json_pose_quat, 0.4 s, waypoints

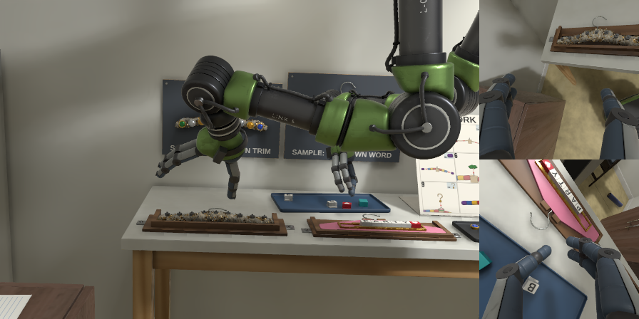R 439 -166 77, -53 35 -77, -16 85 50, 23, tips 0 -21 145, 12 19 147, -12 20 147. L 415 338 169, 65 -2 -76, -45 -82 -36, 126, tips 0 75 145, 12 -74 147, -12 -74 147. Base. Camera -402 922 422, 75 -63 -20, -64 -77 4
{"right": {"position": [0.439, -0.166, 0.077], "rotation": [0.250, 0.146, -0.930, -0.228], "gripper": 0.023, "thumb": [0.000, -0.021, 0.145], "index": [0.012, 0.019, 0.147], "middle": [-0.012, 0.020, 0.147]}, "left": {"position": [0.415, 0.338, 0.169], "rotation": [0.093, -0.894, 0.288, -0.331], "gripper": 0.126, "thumb": [0.000, 0.075, 0.145], "index": [0.012, -0.074, 0.147], "middle": [-0.012, -0.074, 0.147]}, "base": [0.000, 0.000, 0.000]}

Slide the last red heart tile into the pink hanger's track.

{"right": {"position": [0.466, -0.196, 0.062], "rotation": [0.365, 0.357, -0.859, -0.030], "middle": [-0.012, 0.019, 0.147]}, "left": {"rotation": [0.093, -0.894, 0.288, -0.332]}}
